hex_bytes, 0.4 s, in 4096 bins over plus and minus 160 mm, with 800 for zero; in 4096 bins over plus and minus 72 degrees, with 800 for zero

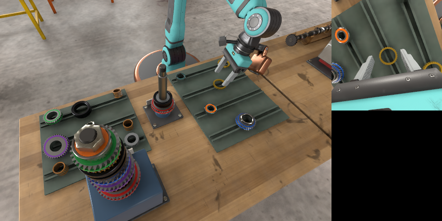R 233 501 523, -31 95 -7, -22 0 98, 68. Camera 559, 1 82 58, 100 -1 0

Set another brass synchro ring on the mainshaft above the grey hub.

79B80791980080080062C
